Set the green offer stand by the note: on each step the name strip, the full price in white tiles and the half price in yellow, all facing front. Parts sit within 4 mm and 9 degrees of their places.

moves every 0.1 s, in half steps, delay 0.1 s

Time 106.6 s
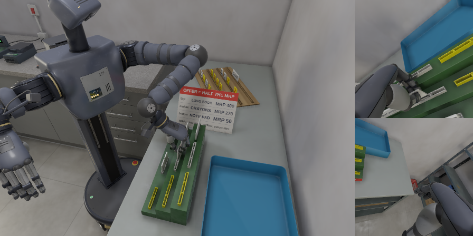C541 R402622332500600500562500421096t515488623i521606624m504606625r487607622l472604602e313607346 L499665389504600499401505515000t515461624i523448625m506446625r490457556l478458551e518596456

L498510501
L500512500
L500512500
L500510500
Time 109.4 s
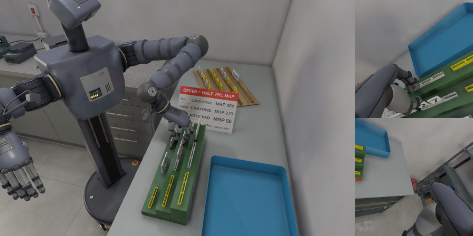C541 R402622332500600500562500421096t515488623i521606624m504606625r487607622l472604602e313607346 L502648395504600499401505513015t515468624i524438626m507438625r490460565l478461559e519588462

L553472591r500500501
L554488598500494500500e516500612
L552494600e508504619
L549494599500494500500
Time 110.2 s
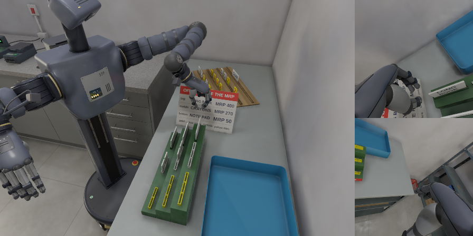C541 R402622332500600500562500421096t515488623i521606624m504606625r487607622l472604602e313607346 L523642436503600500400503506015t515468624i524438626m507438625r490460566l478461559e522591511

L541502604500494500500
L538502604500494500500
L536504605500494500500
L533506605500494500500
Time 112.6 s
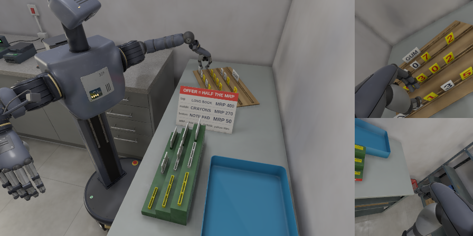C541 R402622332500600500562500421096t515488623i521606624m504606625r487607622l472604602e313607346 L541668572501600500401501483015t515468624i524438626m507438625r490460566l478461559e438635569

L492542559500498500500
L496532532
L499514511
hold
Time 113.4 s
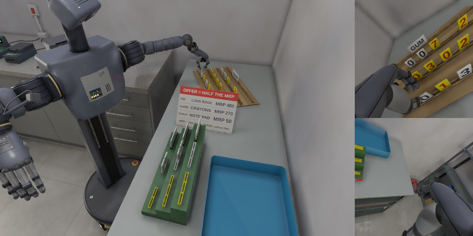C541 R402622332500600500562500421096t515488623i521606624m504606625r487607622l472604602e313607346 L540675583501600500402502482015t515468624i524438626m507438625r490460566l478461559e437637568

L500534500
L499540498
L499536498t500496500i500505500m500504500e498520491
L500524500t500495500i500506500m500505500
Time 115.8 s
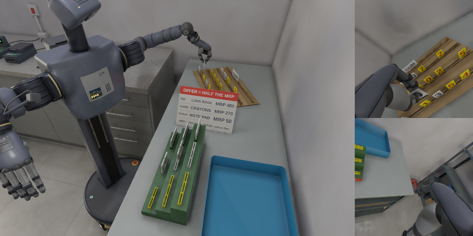C541 R402622332500600500562500421096t515488623i521606624m504606625r487607622l472604602e313607346 L539649553502600501401503489000t515461624i523447625m507446625r490459557l478459552e440629571

L493470389500506500500e547484503
L491472387500506500500e554488502
L491472387500506500500e562484500
L490474388498506501500e574478495
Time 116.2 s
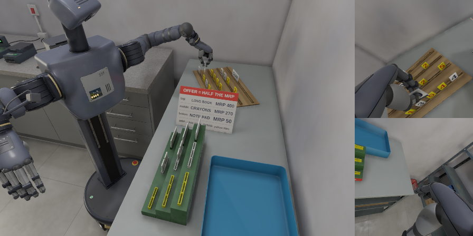C541 R402622332500600500562500421096t515488623i521606624m504606625r487607622l472604602e313607346 L537642529503600501400503493000t515461624i523447625m507446625r490458556l478459551e449625572

L488476390498506501500e580474490
L487478388500506500500e589472485
L486478387499506498500e596468477
L484480388500506500500
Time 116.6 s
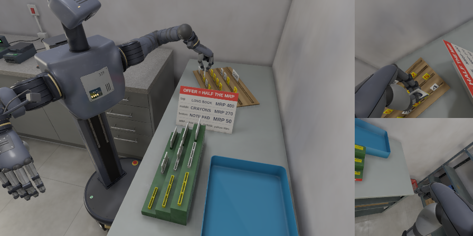C541 R402622332500600500562500421096t515488623i521606624m504606625r487607622l472604602e313607346 L534637505503600501400503498000t515461624i523447625m507446625r490458556l478459551e466620570

L481480388500506500500
L480484386498506501500
L479486387498506501500
L477486389500506500500
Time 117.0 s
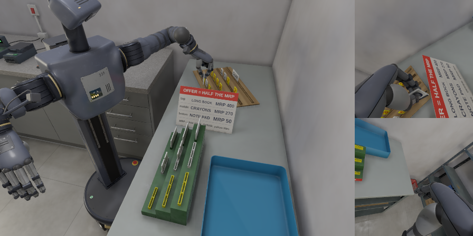C541 R402622332500600500562500421096t515488623i521606624m504606625r487607622l472604602e313607346 L530634481503600500400503502000t515461624i523447625m507446625r490458556l478459551e489611560

L476488387500506500500
L473490387500506500500e589452394
L472492388500506500500e577452386
L470494389500506500500
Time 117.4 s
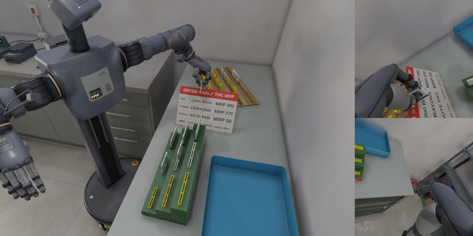C541 R402622332500600500562500421096t515488623i521606624m504606625r487607622l472604602e313607346 L525631457504600501400503506000t514461624i523447625m507446625r490458556l478459551e510602539

L467498389498506501500
L466500388498506501500e536452378
L464502389500506500500e519430382
L461502392499506498500e505426384
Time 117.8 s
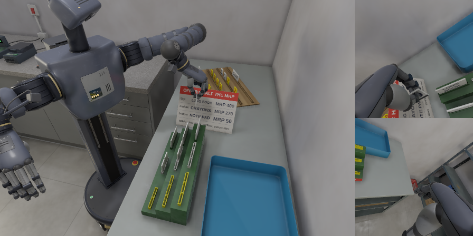C541 R402622332500600500562500421096t515488623i521606624m504606625r487607622l472604602e313607346 L518631433503600501401503510000t514461624i523447625m507446625r490458556l478459551e522593513

L460504393499506498500e498448382
L458506394500506500500e490458383
L458510394500506500500t501487496r499499499l500500499e479460385
L458510394497506500500e474474388
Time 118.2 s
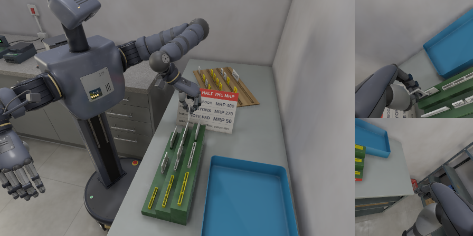C541 R402622332500600500562500421096t515488623i521606624m504606625r487607622l472604602e313607346 L509632410504600501401503514000t514461624i523447625m507446625r490458556l478459551e522580488

L457514395497506500500e474494391
L455522399500508500500e472506395
L462550414500508500500e474522407
L472578432499506498500
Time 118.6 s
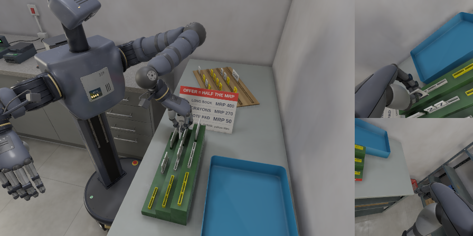C541 R402622332500600500562500421096t515488623i521606624m504606625r487607622l472604602e313607346 L500636389504600501402504519000t514461624i523447625m507446625r490457555l478459551e516577464

L483596454497506500500
L489604475497506500500
L495592491e501548476
L499570498e500534484
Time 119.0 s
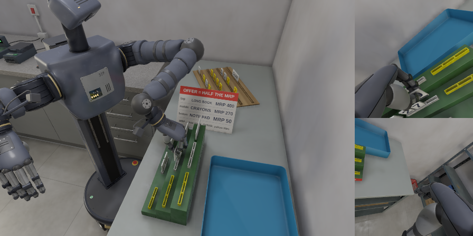C541 R402622332500600500562500421096t515488623i521606624m504606625r487607622l472604602e313607346 L496657380504600500403504523000t514461624i523447625m507446625r490457555l478459551e513587451

L500538500
hold
hold
hold
L501502502498498501500
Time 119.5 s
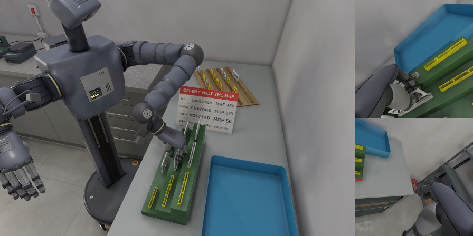C541 R402622332500600500562500421096t515488623i521606624m504606625r487607622l472604602e313607346 L496664379505600500403504523000t514461624i523447625m507446625r490457555l478459551e513592449

L501506502497492503500
L501510502497490503500
L500510500
L500510500
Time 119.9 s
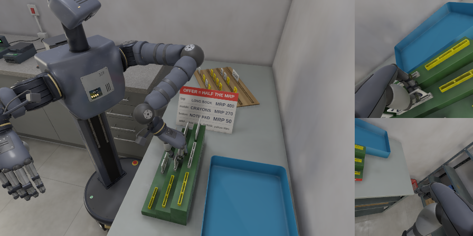C541 R402622332500600500562500421096t515488623i521606624m504606625r487607622l472604602e313607346 L496665380503600498402504519000t514461624i523447625m507446625r490457555l478459551e513593449

L498512501
L498512501
L500512500
L500508500
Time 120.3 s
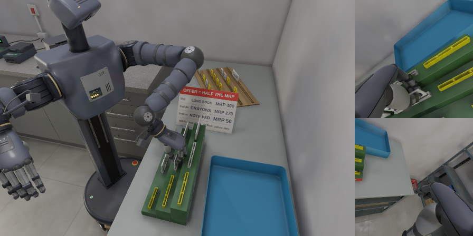C541 R402622332500600500562500421096t515488623i521606624m504606625r487607622l472604602e313607346 L496667380503600498402503518000t514461624i523447625m507446625r490457555l478459551e513595448

L500504500
hold
hold
L501504502t500493498i500504499m499504499
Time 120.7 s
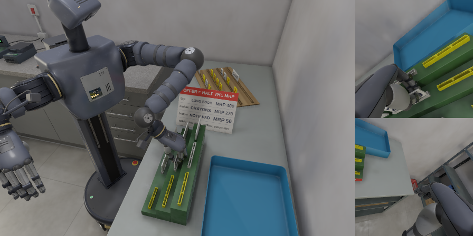C541 R402622332500600500562500421096t515488623i521606624m504606625r487607622l472604602e313607346 L496668379503600498402503518000t514461624i523447625m507446625r490457555l478459551e513596448

L501506502t500499500i500501500m500501500
Lt500501500i500499500m500499500
Lt500502500i500497500m500497500
Lt500503500i500495500m500496500
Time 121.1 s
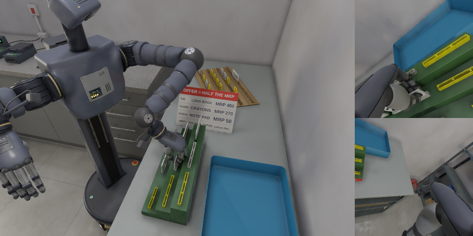C541 R402622332500600500562500421096t515488623i521606624m504606625r487607622l472604602e313607346 L496669380503600498402504518002t514463625i524446626m507445625r490457555l478459551e513596448

Lt500506500i500493500m500494500r500501502l500501501
Lt501505500i500494500r500501504l500501503
Lm500495501r500502507l501502506
L500498500m500496501
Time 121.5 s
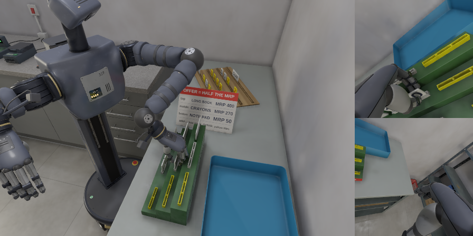C541 R402622332500600500562500421096t515488623i521606624m504606625r487607622l472604602e313607346 L496669380503600498402504518014t515468625i524439626m507440625r490458558l478460553e513596448

L500476500r500500502l501500502
L501448502m500497500r500500502l501500502
L506424513500498500500m500500499e502454522
L513412531497494500500m500501500r500500502l500501502e509444542
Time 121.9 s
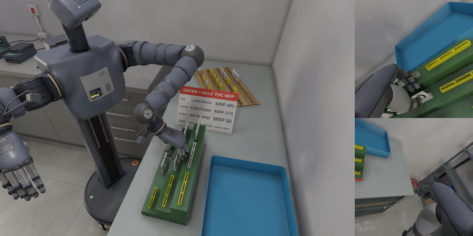C541 R402622332500600500562500421096t515488623i521606624m504606625r487607622l472604602e313607346 L497662380503600498402503518016t515469625i524438626m506436625r490459563l479461557e514594449

L523424556497494500500r500500502l500500502
L537448581497494500500m500501500
L544472596496492501500
L545484601497492503500e529492609
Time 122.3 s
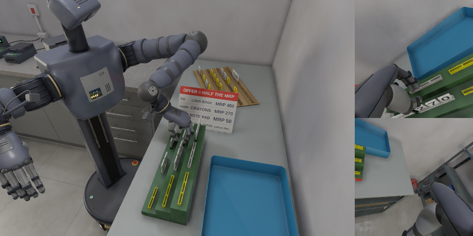C541 R402622332500600500562500421096t515488623i521606624m504606625r487607622l472604602e313607346 L502648393504600496401504513016t515469625i524438626m506438625r490459565l478461559e518585462

L545490601498494501500e520498608
L544490599497494500500e515502618
L544492599497492500500
L545492601498492501500
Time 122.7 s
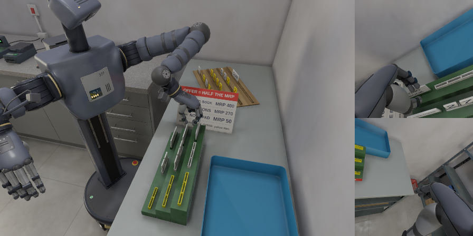C541 R402622332500600500562500421096t515488623i521606624m504606625r487607622l472604602e313607346 L512646414503600493400504508016t515469625i524438626m506438625r490459566l479461559e523584487

L546494602498492501500
L545496601497494500500
L544496602497494500500e466536630
L544496602497492500500e455542627
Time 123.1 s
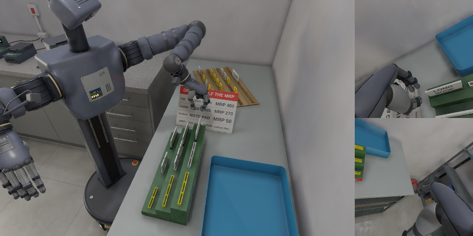C541 R402622332500600500562500421096t515488623i521606624m504606625r487607622l472604602e313607346 L522645436503600491400503503016t515469625i524438626m506438625r490459566l479461559e521590514

L542498600497492500500e446552619
L544500599497492500500
L545500601497494500500
L545500601498494501500
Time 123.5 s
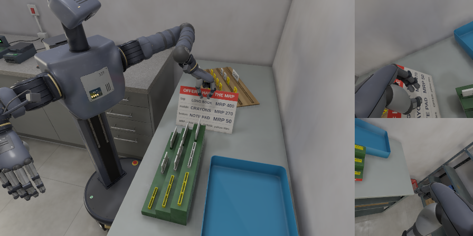C541 R402622332500600500562500421096t515488623i521606624m504606625r487607622l472604602e313607346 L531644457503599488400503497016t515469625i524438626m506438625r490459566l479461559e510601540

L545502601497492500500e416566578
L545504601497492500500e418564564
L545506601497492500500e420560551
L545506601497492500500e426552539
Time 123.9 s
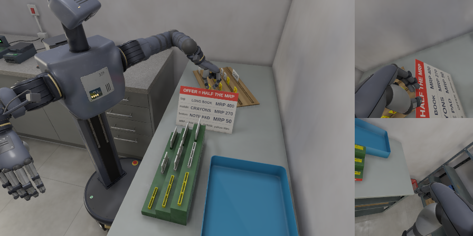C541 R402622332500600500562500421096t515488623i521606624m504606625r487607622l472604602e313607346 L541645478503599486400502492016t515469625i524438626m506438625r490459566l479461559e492615558

L544512599497494500500
L541522596497494500500
L535548583497492500500
L527574563497492500500e450524516
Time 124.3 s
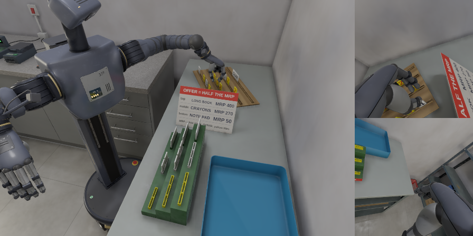C541 R402622332500600500562500421096t515488623i521606624m504606625r487607622l472604602e313607346 L550648499504599484401502487016t515469625i524438626m506438625r490459566l479461559e477624565

L518594543497492500500e461522509
L511600525497494500500e471516506
L505588512499496498500e483510501
L500568503e490508501
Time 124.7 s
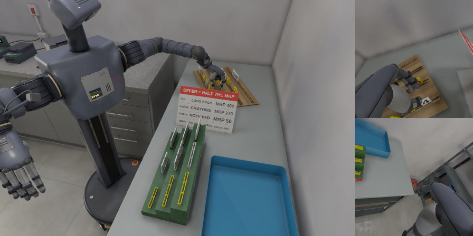C541 R402622332500600500562500421096t515488623i521606624m504606625r487607622l472604602e313607346 L554668507504598482402501483016t515469625i524438626m506438625r490459566l479461559e469628567

L500538500499498498500
hold
hold
hold
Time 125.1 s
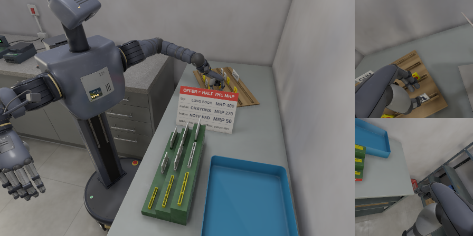C541 R402622332500600500562500421096t515488623i521606624m504606625r487607622l472604602e313607346 L554675508505598481402502482016t515469625i524438626m506438625r490459566l479461559e467629567

L499518498
L500538500
L501546502
L501542502t500495500i500505500m500504500e500508497
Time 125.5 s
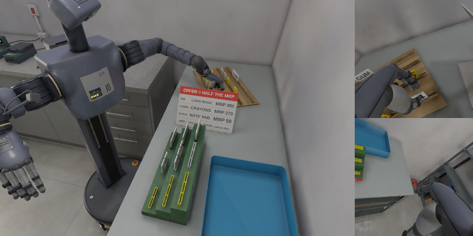C541 R402622332500600500562500421096t515488623i521606624m504606625r487607622l472604602e313607346 L554680507505598481402502482016t515469625i524438626m506438625r490459566l479461559e467629567

L500526500t500494500i500506500m500505500
L498510501t500494500i500506500m500505500
L500502500t500494500i500506500m500505500
Lt500495500i500506500m500505500
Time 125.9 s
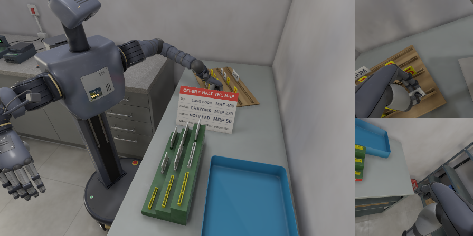C541 R402622332500600500562500421096t515488623i521606624m504606625r487607622l472604602e313607346 L554685508505598482402502482004t515463625i524444626m506443625r490459566l479461559e467630567

L500500500t500498499i500502499m500505500
Lt500494498i499504498m500501499
Lt501488496i498505498m499502498r500500499l500500499
Lt502483494i498508497m499505497r500500497l501500497
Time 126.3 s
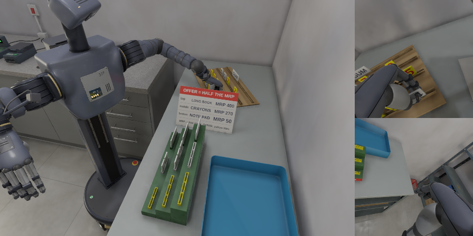C541 R402622332500600500562500421096t515488623i521606624m504606625r487607622l472604602e313607346 L554685508505598481402502482001t515462625i524446626m507446625r490459566l479461559e467630567

L500490500i498509497m499506497
L500472500r500500497l501499497
L499444498r500500497
L499416496500504500500l500500498e501492502
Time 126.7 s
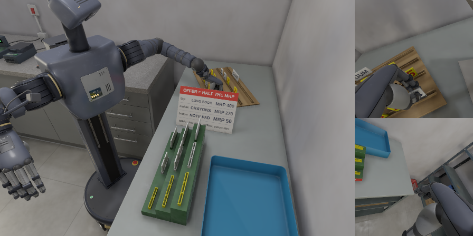C541 R402622332500600500562500421096t515488623i521606624m504606625r487607622l472604602e313607346 L554681508505598481402502481000t515460624i525447626m506445625r490459562l479460556e467630567

L498398494500506500500r500499497l500500498e506492500
L497390490500508500500e514490498
L495390481503508500500r500499497l500499498e527486495
L491390471500510500500e538486489
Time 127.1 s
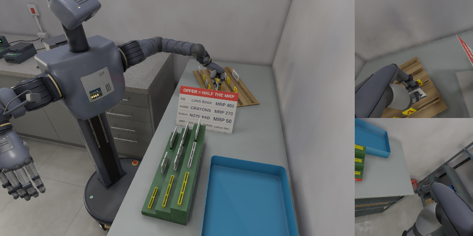C541 R402622332500600500562500421096t515488623i521606624m504606625r487607622l472604602e313607346 L553659506505598481401502486000t515460624i524447626m506445625r490459559l479460554e468628567

L486400455500510500500e545478488
L479418434500508500500r500499498l500499498e559474480
L472442414500508500500
L466464400500508500500
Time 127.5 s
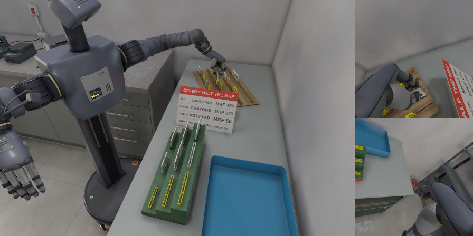C541 R402622332500600500562500421096t515488623i521606624m504606625r487607622l472604602e313607346 L549640495504598481400503492000t515460624i524447626m506445625r490458556l478459551e478624565

L464480395501508502500
L464486392500510500500
L464488392500510500500
L461488392500508500500
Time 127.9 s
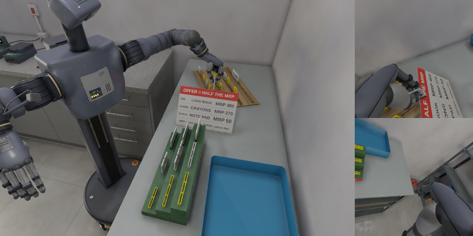C541 R402622332500600500562500421096t515488623i521606624m504606625r487607622l472604602e313607346 L542635472503598482400503499000t515460624i524447626m506445625r490458556l478458551e492613558

L461488392500508500500
L464490392500510500500
L464492392498510501500e562438412
L463494393498508501500
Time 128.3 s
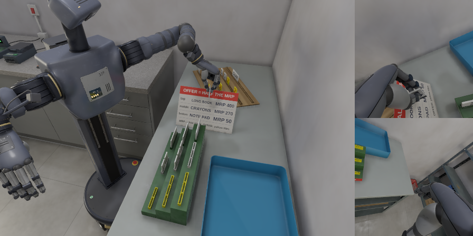C541 R402622332500600500562500421096t515488623i521606624m504606625r487607622l472604602e313607346 L534633449502598482400503505000t515460624i524447626m506445625r490458556l478458551e508601542

L463496393499508498500
L461498392499508498500i497509497m500507497
L463500390500510500500e531456385
L463502390500510500500e521460385
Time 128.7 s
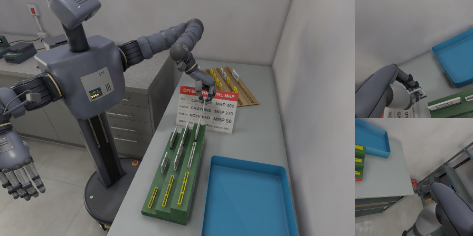C541 R402622332500600500562500421096t515488623i521606624m504606625r487607622l472604602e313607346 L525633426501598481401503511000t515460624i524447626m506446625r490458556l478458551e519589520

L464510395499508498500e514472386
L464522397499508498500e511488392
L469546414497508500500e507506405
L479576437498508501500e506526427
